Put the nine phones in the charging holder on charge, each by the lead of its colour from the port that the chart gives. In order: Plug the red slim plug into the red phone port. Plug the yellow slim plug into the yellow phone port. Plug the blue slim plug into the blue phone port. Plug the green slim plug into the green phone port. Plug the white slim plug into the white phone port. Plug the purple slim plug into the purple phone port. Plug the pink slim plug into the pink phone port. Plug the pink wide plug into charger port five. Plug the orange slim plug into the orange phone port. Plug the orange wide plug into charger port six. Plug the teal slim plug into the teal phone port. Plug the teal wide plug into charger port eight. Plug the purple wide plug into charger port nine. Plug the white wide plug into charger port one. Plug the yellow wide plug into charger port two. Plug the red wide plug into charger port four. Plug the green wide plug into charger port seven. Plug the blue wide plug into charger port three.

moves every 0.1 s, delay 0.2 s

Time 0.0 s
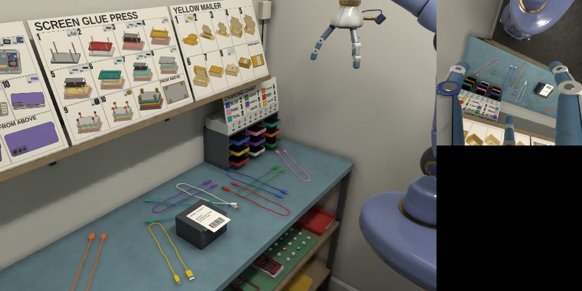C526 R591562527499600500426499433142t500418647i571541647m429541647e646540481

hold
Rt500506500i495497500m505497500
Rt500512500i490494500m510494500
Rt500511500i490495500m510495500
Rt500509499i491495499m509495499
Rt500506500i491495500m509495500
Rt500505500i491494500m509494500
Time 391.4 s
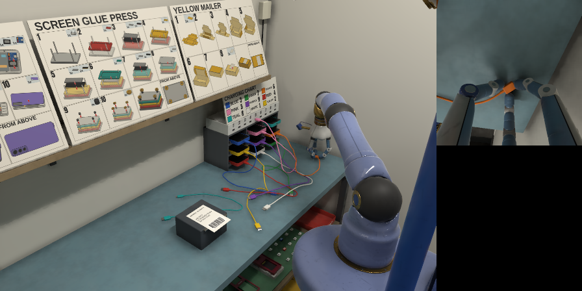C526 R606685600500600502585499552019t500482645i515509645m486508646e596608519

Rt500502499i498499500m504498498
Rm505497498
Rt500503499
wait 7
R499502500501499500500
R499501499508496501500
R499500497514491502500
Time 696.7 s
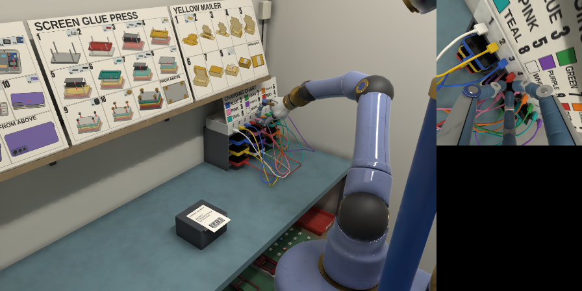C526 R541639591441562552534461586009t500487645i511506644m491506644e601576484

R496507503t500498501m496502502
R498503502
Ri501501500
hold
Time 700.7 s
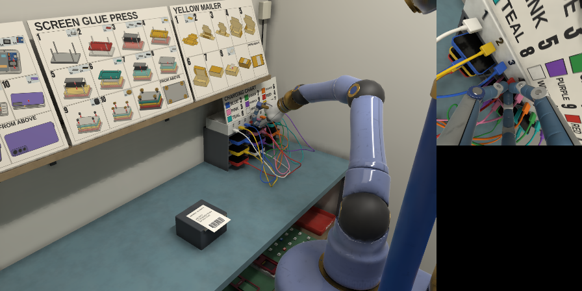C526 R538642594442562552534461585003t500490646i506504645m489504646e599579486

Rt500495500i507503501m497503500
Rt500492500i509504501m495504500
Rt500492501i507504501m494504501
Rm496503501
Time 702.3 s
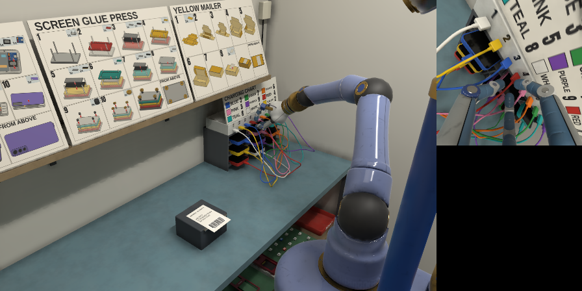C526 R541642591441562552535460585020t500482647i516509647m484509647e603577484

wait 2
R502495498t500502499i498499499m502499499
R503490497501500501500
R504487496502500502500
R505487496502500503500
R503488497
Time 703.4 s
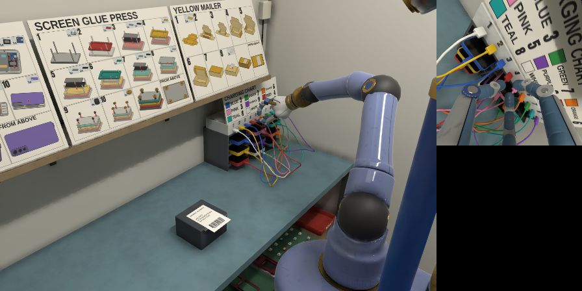C526 R544635589439558555536459584017t500484646i514508646m486508646e606574480

hold
B500499500
B500493500
B500483500
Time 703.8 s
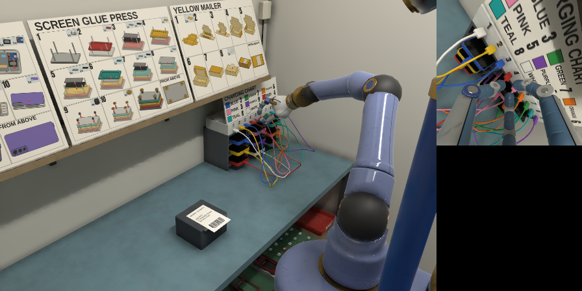C526 R544634589439558555536459584017t500484646i514508646m486508646e606574480

B500472500
B500463500
B500460500
B500461500
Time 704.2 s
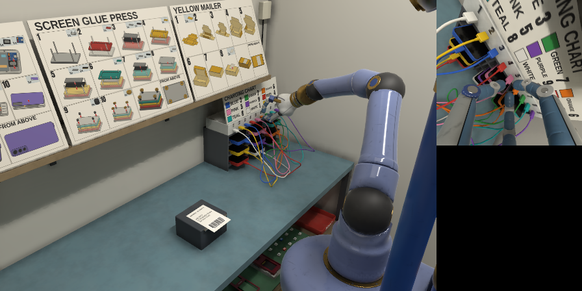C526 R551634597439558555536459584017t500484646i514508646m486508646e614574489

B500466500
B500474500
B500486500
hold
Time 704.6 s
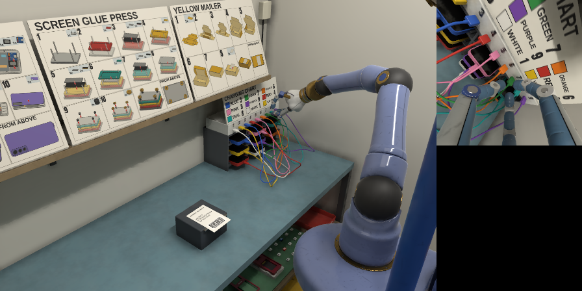C526 R561635609439558554536459584017t500484646i514508646m486508646e624574500

hold
hold
hold
hold
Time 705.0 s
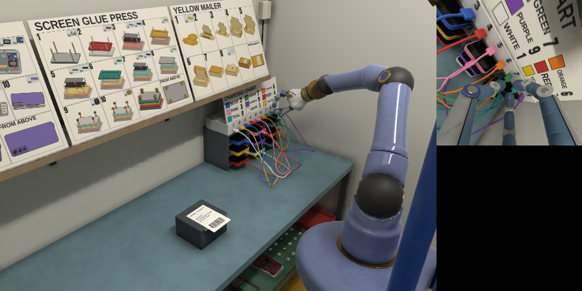C526 R562635609439558554536459584017t500484646i514508646m486508646e624574501

hold
hold
R504500504t500503499i496497498m504497498
R508501509t500507497i492495496m509495496
R512502513t500509496i489493494m511493494
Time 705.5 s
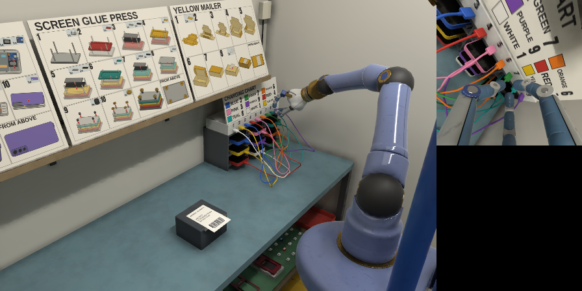C526 R562634609439558554536459584016t500484646i514508646m486508646e624575501

R513502515499500499500t500497502i503502502m497502502
R507507515i507504504m493504504
R500512514500500500500
R496513511
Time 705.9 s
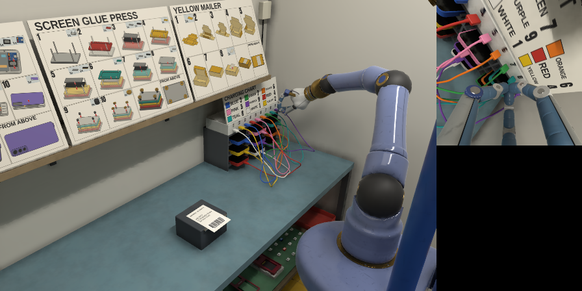C526 R567636615440559554536460584006t500488645i509505644m491505644e624579505

R494512508
R494509505
R495506503
R498503501
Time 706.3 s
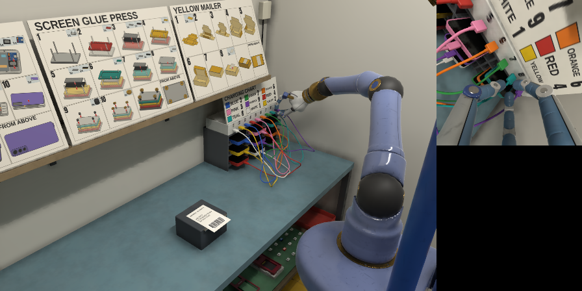C526 R565642620439559553535460584016t500484647i514508646m486508646e622584509

hold
hold
hold
hold
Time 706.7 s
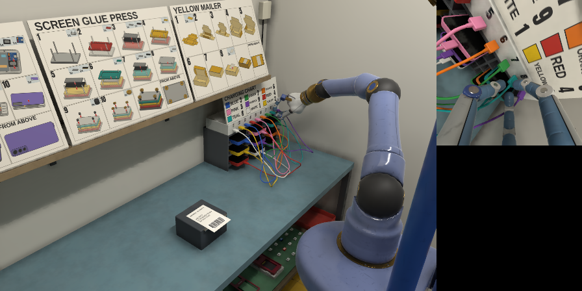C526 R564643620440559554536460584016t500484647i514508646m486508646e622585509

Rt500505500i496498500m504498500
R499500501
Rt500502500i498499500m502499500
Rt500504498i495497498m505497498
Rt500501500i498499500m501499500
Rt500503499i497498499m503498499
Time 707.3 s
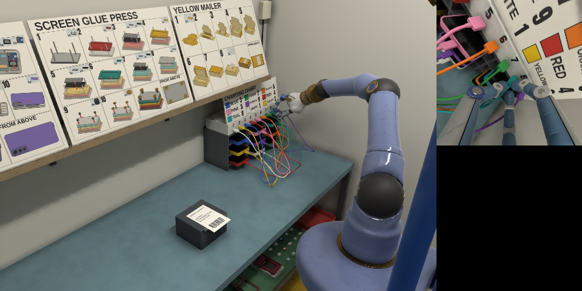C526 R564643620440559554536460584007t500489646i510506646m490506646e621585510

Rt500506497i494497496m507496496
R498500501t500507497i493496496
R497500502t500502499i499500500m502499499
R496500503t500503499i498499500m503498499
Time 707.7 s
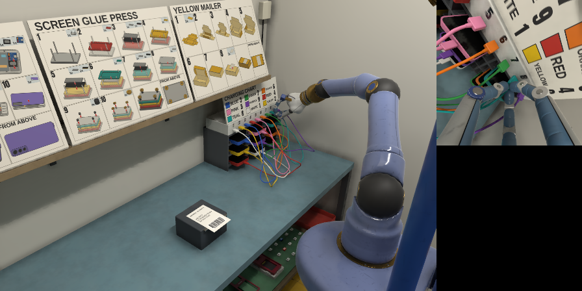C526 R564643620440559554536460584002t500491646i507504645m492505645e621585510

R495500503i498499499
R494500503
R494500504t500503499i499500500
R494500503i501500501m503499499
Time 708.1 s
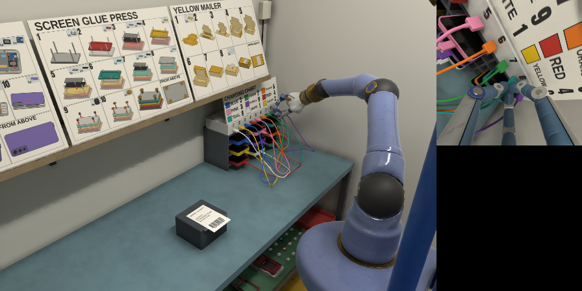C526 R563643621440559554536460584002t500490646i506503645m491504646e620586510

R494500503t500502499i501501501
Rm503500499
Ri501501500m502500499
hold
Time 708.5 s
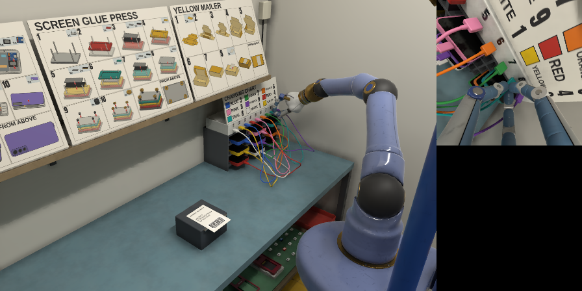C526 R563642621440559554536460584004t500490646i507504645m490504646e619586511

Rt500503499i500499500m504499499
R495501503t500505498i497498498m507498497
Rt500506497i495497497m508497496
Rt500506498
hold
Rt500507498i495497498m509496496
Rt500507497
Rt500506497i497498498m508497496
R496501502t500504498i499499499m506498497
R499501501t500503499i501500500m505499498
R500500500t500502499i501500500m504499498
